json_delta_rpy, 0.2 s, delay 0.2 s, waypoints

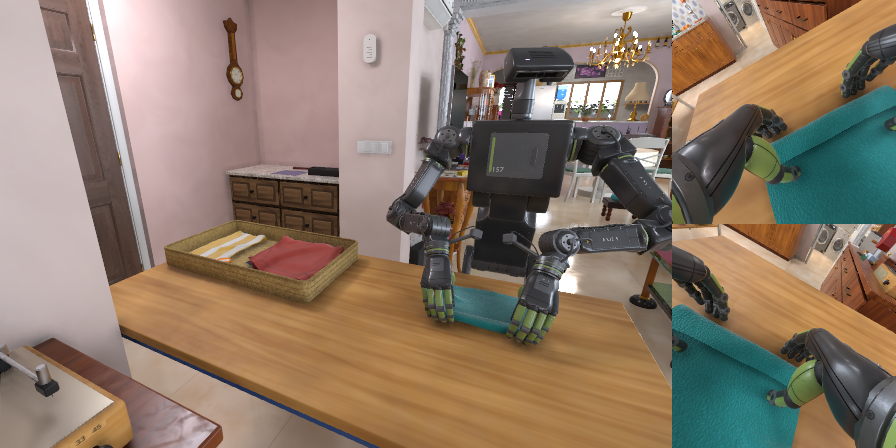R 540 -105 819, 1 26 -97, 100 5 2, 63, tips 15 8 125, 21 86 126, 4 86 125, -13 87 121, -28 89 109. L 542 43 819, 0 -25 -97, -100 5 -1, 63, tips 15 -8 125, 21 -86 125, 4 -86 125, -13 -86 122, -27 -88 109. Base. Camera 1334 -21 1295, -85 -44 -31, -46 89 -1

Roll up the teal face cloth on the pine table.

{"right": {"position": {"x": 2.3, "y": -0.1, "z": 0.7}, "rotation": {"roll": -0.1, "pitch": -0.8, "yaw": 0.0}, "grip": 0.39, "thumb": {"thumb_x": 0.0, "thumb_y": 13.3, "thumb_z": 0.0}, "index": {"index_x": 0.0, "index_y": -14.8, "index_z": 0.0}, "middle": {"middle_x": 0.0, "middle_y": -15.3, "middle_z": 0.1}, "ring": {"ring_x": 0.0, "ring_y": -15.4, "ring_z": 0.0}, "little": {"little_x": 0.1, "little_y": -14.2, "little_z": -0.2}}, "left": {"position": {"x": 2.5, "y": 0.6, "z": 0.6}, "rotation": {"roll": -0.3, "pitch": -1.0, "yaw": 0.0}, "grip": 0.39, "thumb": {"thumb_x": 0.0, "thumb_y": -12.6, "thumb_z": 0.0}, "index": {"index_x": 0.0, "index_y": 15.4, "index_z": 0.0}, "middle": {"middle_x": 0.0, "middle_y": 15.3, "middle_z": 0.1}, "ring": {"ring_x": 0.0, "ring_y": 15.4, "ring_z": 0.0}, "little": {"little_x": 0.1, "little_y": 15.1, "little_z": 0.2}}, "base": {"forward": 0.5, "left": -0.4, "turn_left": 0.0}}
